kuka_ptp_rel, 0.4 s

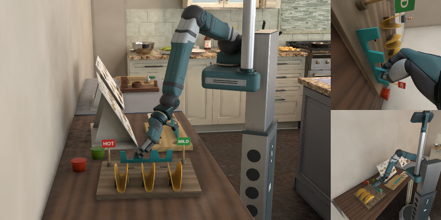R joints -77 62 96 -31 -55, 226 630 55, 58 30 -76, -47 88 0, 4, tips 15 36 124, 21 54 126, 4 56 125. Torso joints 807. Base. Camera -451 1949 597, 38 -89 -25, -92 -40 -1

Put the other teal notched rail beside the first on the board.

PTP_REL {A1 0.39, A2 -5.84, A3 5.04, A4 0.80, A5 0.07}
GRIP(0.0)
